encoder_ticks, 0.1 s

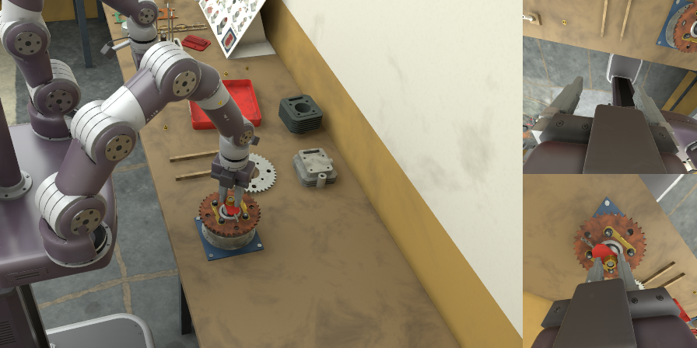R joints -21 32 17 100 1 31 149, 429 -43 140, 0 0 -100, -78 62 0, 28. L joints 8 -14 12 133 0 49 -8, 279 220 307, 1 0 -100, 0 -100 0, 94. Torso joints 793. Base. Camera 87 -997 1199, 29 66 -69, 94 -32 9
1805,2412,2244,3186,2054,2398,3746,28,2137,1890,2181,3558,2045,2606,1960,94,793,0,0,2048

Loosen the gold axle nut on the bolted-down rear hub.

1805,2411,2244,3186,2054,2398,3747,28,2137,1890,2181,3558,2045,2606,1960,94,793,0,0,2048
